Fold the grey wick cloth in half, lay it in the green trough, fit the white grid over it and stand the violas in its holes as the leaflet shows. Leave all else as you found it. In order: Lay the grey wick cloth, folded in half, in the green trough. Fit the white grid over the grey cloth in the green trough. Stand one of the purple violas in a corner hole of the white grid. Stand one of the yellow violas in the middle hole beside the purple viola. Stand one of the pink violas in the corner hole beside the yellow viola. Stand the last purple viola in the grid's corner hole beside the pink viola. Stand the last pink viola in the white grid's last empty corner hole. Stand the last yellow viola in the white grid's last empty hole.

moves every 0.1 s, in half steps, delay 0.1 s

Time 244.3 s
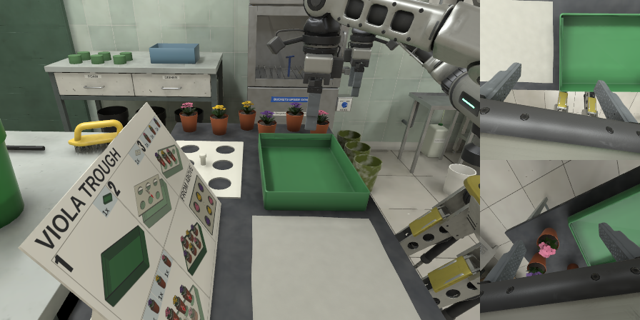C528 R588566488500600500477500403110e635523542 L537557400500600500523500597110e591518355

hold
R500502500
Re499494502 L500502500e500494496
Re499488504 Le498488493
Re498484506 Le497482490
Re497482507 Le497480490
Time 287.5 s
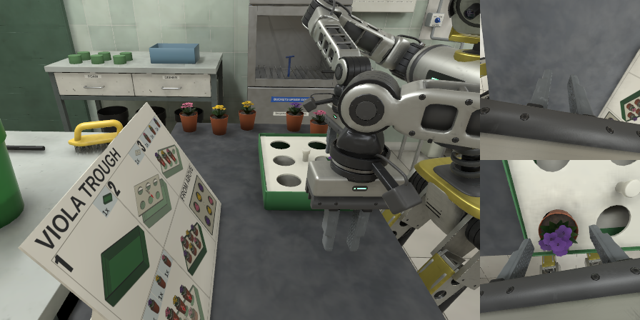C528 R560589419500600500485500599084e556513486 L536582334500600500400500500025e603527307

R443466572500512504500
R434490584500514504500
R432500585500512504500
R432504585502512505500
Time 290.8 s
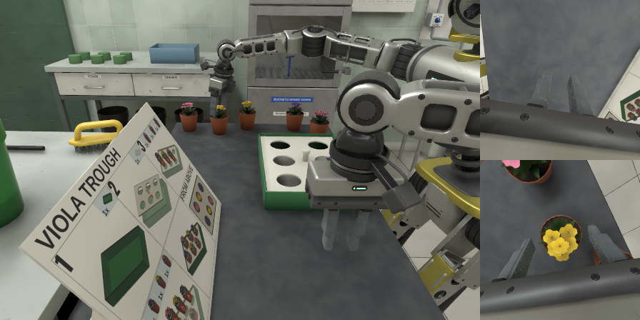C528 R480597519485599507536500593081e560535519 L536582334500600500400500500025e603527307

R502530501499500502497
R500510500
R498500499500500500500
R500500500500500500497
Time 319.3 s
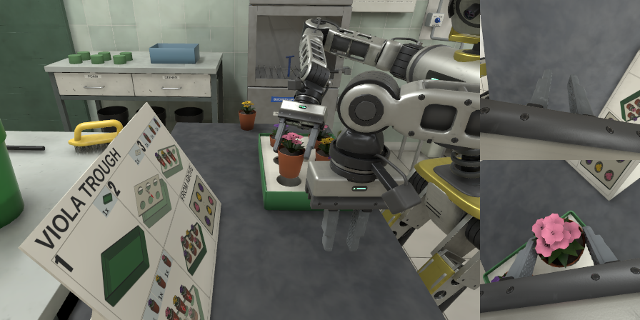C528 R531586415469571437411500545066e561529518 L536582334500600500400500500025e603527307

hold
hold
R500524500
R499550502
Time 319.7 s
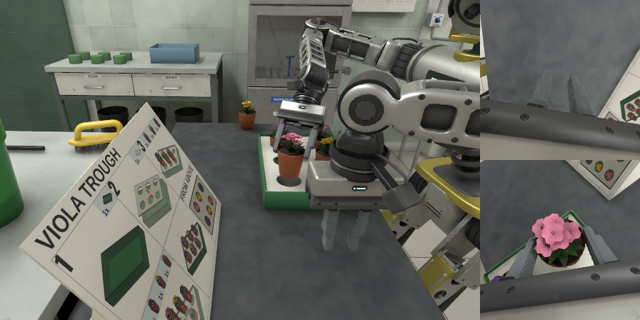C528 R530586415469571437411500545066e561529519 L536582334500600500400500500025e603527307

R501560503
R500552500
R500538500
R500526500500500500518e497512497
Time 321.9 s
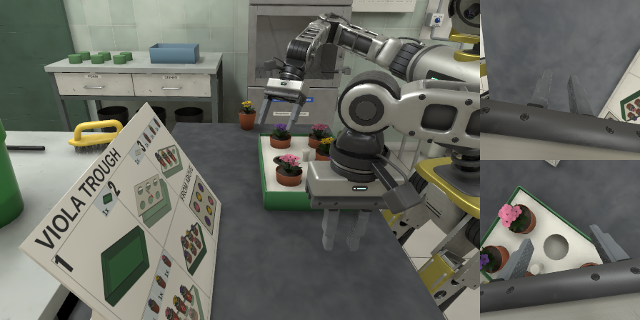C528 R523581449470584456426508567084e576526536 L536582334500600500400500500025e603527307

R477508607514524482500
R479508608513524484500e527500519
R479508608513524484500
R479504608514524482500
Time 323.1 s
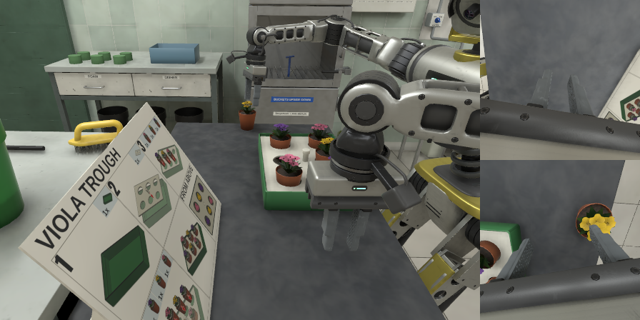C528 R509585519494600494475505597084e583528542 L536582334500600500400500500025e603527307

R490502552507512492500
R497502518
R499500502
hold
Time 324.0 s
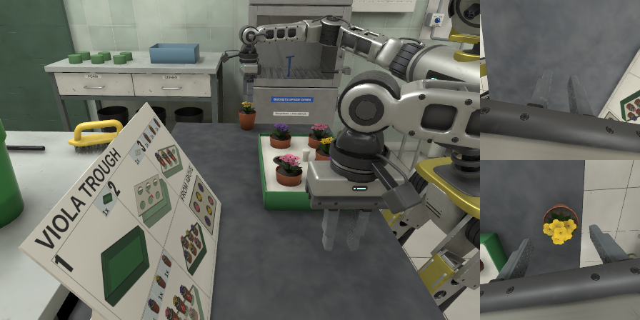C528 R507587531500600500485500599083e579528539 L536582334500600500400500500025e603527307

R500564500500500500497
R500560500
R500552500500500500497
R500530500
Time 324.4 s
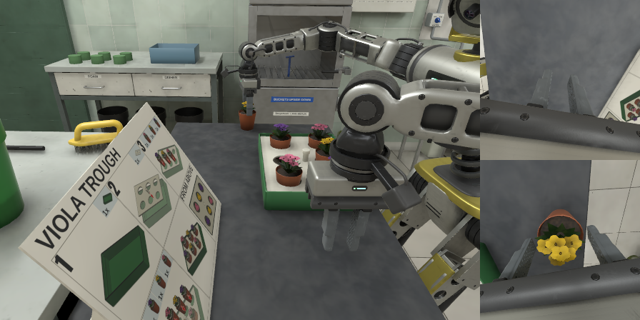C528 R507601531500600500485500599078e578533539 L536582334500600500400500500025e603527307

R500510500
hold
R500500500500500500497
hold
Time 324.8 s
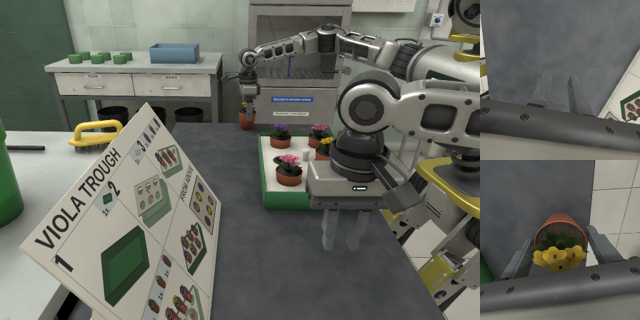C528 R507605531500600500485500599075e577534539 L536582334500600500400500500025e603527307

R500500500500500500497
hold
R500500500500500500497
hold
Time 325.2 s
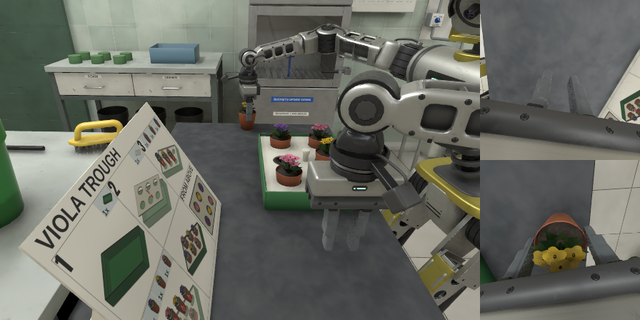C528 R507605531500600500485500599069e577534539 L536582334500600500400500500025e603527307

R500500500500500500497
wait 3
R500464500
R500426500e506470500
R498398499e505462498
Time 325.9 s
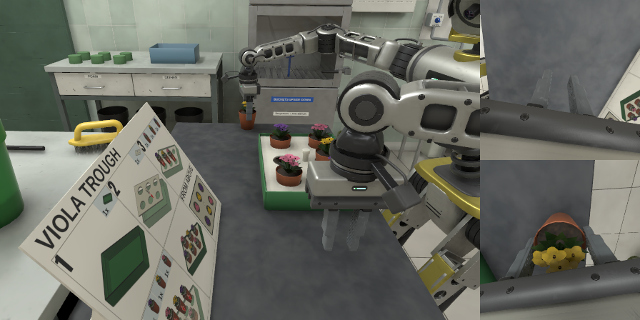C528 R507602531501600500485500599066e578534539 L536582334500600500400500500025e603527307

R501390496e506462496
R504390484e505462493
R510400463e503466493
R518432432e507470494
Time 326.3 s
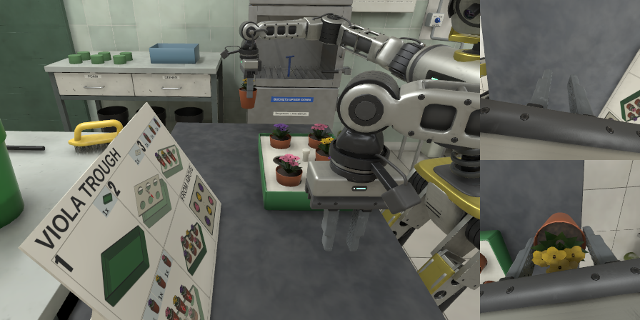C528 R508580530500600500485500599066e579526539 L536582334500600500400500500025e603527307

R526466407
R529490393
R530498391
R529500389
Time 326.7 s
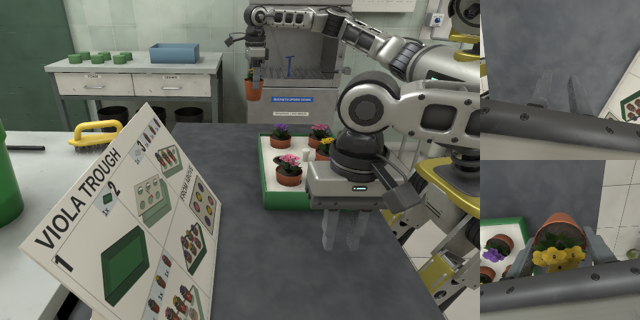C528 R513570512500600500485500599066e580521537 L536582334500600500400500500025e603527307

R529498389
R531500390e478476470
R530500391e476472463
R530500391
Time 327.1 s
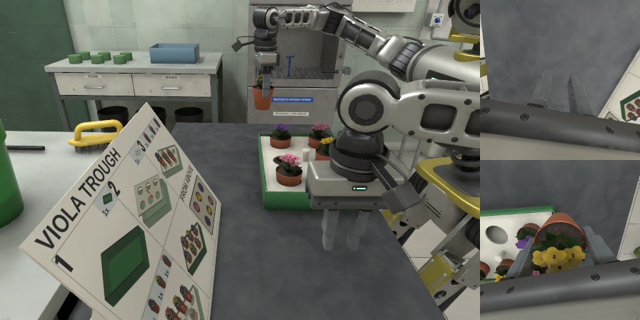C528 R519570488500600500485500599066e576517532 L536582334500600500400500500025e603527307

R530500391
R530506391
R529518395
R527542405
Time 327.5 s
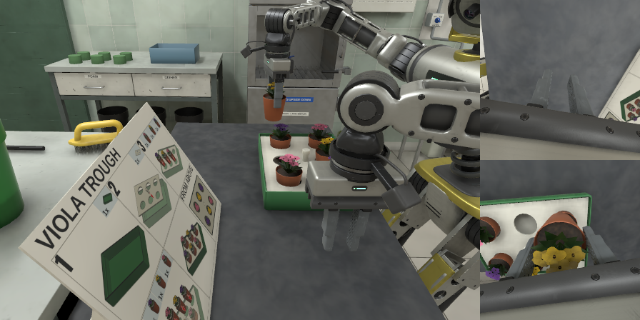C528 R526571465500600500485500599066e569513522 L536582334500600500400500500025e603527307

R522562416e466504445
R517572436
R512566453
R508542475
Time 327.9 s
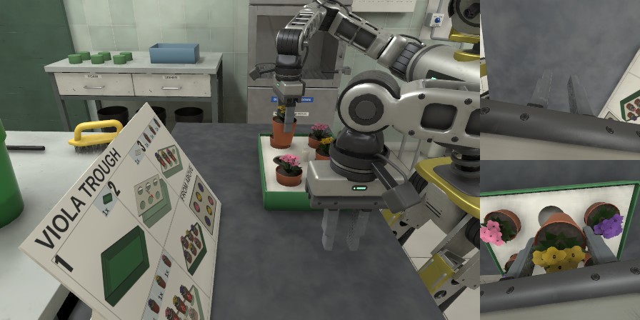C528 R531583447500600500485500599066e562513510 L536582334500600500400500500025e603527307

R503514493
hold
hold
hold
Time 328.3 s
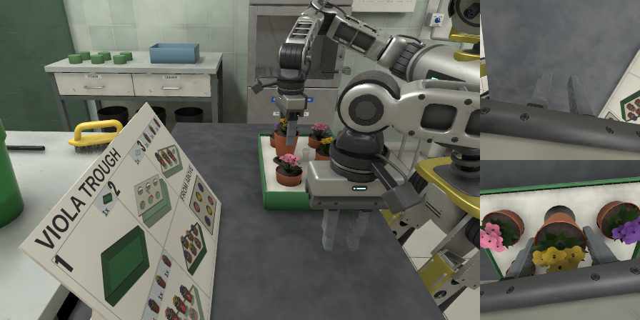C528 R532588443500600500485500599066e560515508 L536582334500600500400500500025e603527307

hold
R500524500
R500550500
R500558500
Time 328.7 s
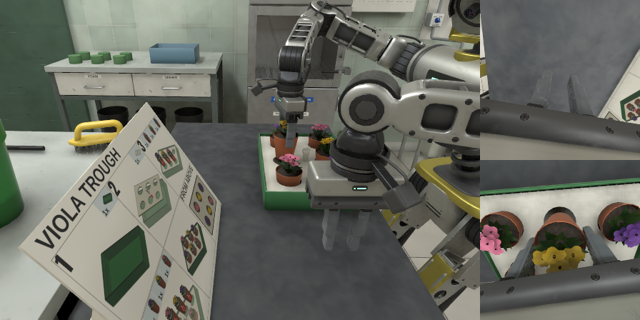C528 R532592443500600500485500599066e559516508 L536582334500600500400500500025e603527307

R500552500
R500540500
R500528500500500500518
hold
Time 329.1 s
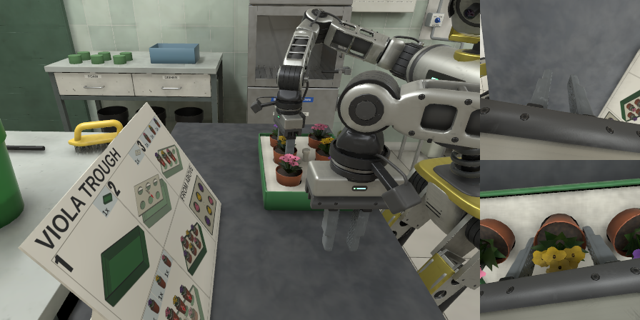C528 R532602443500600500485500599066e557521506 L536582334500600500400500500025e603527307

R500504500
hold
hold
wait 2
R500466500
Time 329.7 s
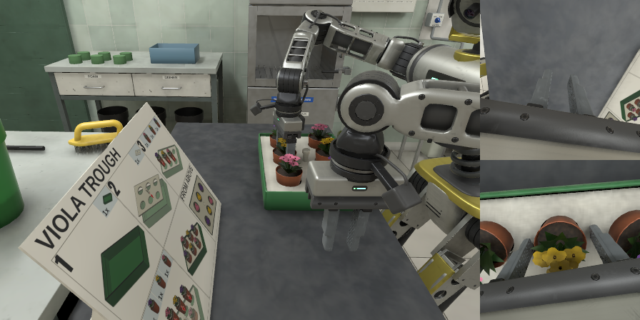C528 R532603443500600500485500599084e557522506 L536582334500600500400500500025e603527307

R499432502
R499410508e523456513
R500402517e527454519
R496400533e531462530
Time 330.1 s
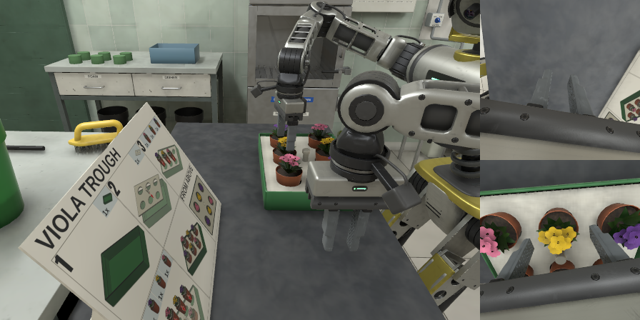C528 R532588445500600500485500599084e559517508 L536582334500600500400500500025e603527307

R495408545e533470537
R493422549
R494434543
R496462526
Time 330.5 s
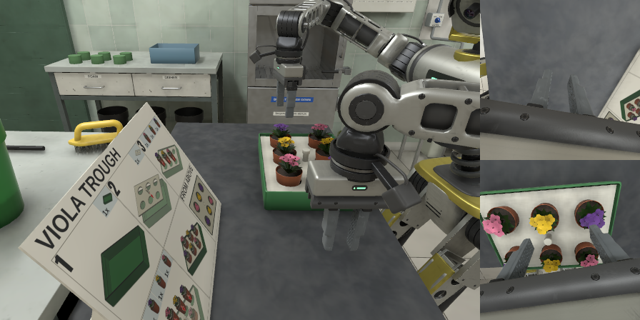C528 R530569454500600500485500599084e566510515 L536582334500600500400500500025e603527307

hold
hold
hold
hold
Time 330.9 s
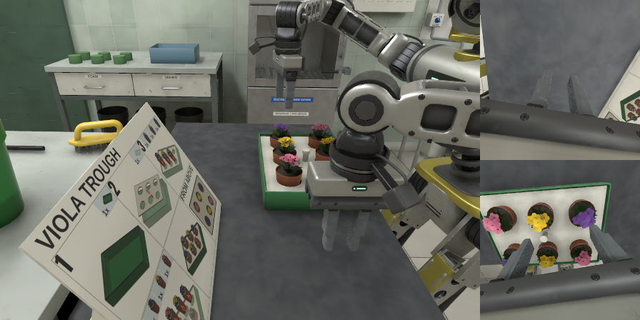C528 R530566456500600500485500599084e568509517 L536582334500600500400500500025e603527307

hold
hold
hold
hold
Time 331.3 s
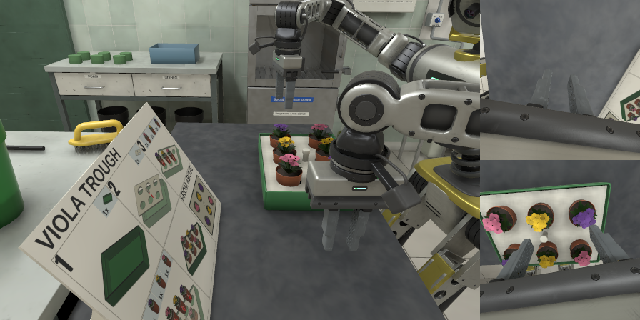C528 R530566456500600500485500599084e568509517 L536582334500600500400500500025e603527307

hold
hold
hold
hold
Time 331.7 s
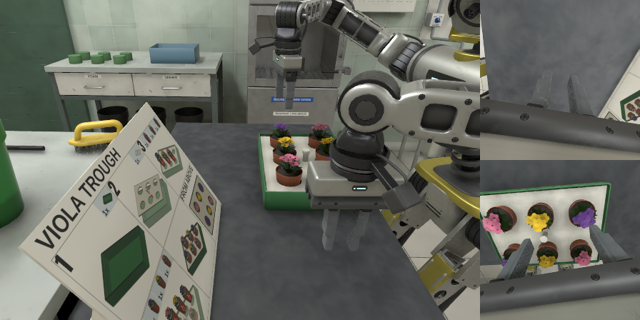C528 R530566456500600500485500599084e568509517 L536582334500600500400500500025e603527307

done
